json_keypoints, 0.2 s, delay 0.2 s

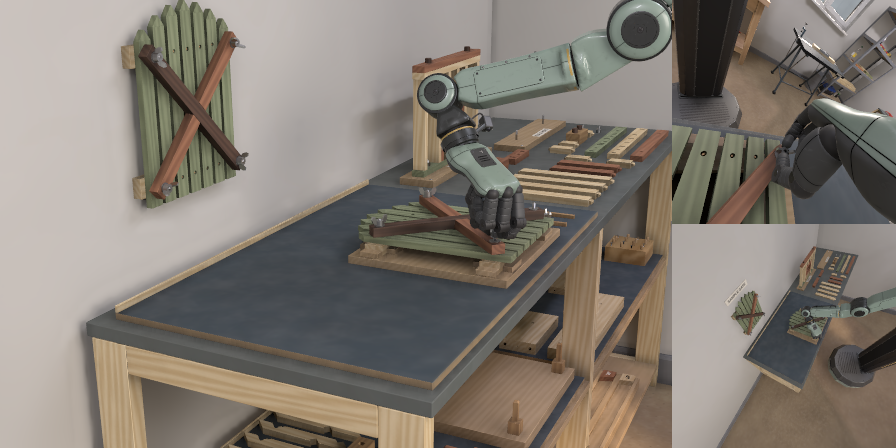R 594 -38 82, 0 0 -100, -62 78 0, 2, tips 23 41 129, 25 70 130, 8 53 80, -14 50 72. Base. Camera 726 1496 580, 9 -95 -29, -100 -8 -2
{"arm": {"points": [594.4, -38.0, 201.9, 601.1, -46.5, 81.9, 587.6, -29.5, 81.9], "thumb": [22.8, 40.6, 129.0], "index": [24.7, 69.7, 130.1], "middle": [8.1, 52.9, 80.4], "ring": [-13.5, 49.7, 71.7]}, "base": [0.0, 0.0, 0.000]}

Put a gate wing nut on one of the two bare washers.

{"arm": {"points": [594.5, -38.0, 198.0, 600.2, -46.3, 78.0, 588.9, -29.8, 78.0], "thumb": [22.8, 44.6, 127.0], "index": [25.2, 67.1, 128.8], "middle": [8.1, 52.9, 80.3], "ring": [-13.5, 49.2, 72.1]}}
